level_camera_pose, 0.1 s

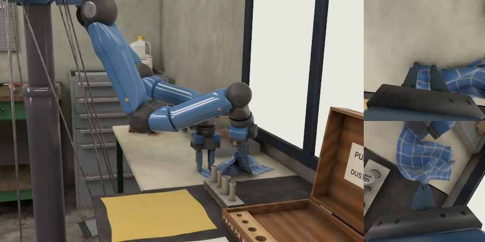R 204 385 1220, 17 90 39, 44 -42 79, 2. L 88 475 1330, 1 100 0, 96 -1 28, 32. Base. Camera 1289, 0 23 97, 100 -1 0
R551596555517590539544458579002 L522619583501600500596499528032 B500500500

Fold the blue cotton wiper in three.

R551596555517590539544458579000 L522620583500600500596500528030
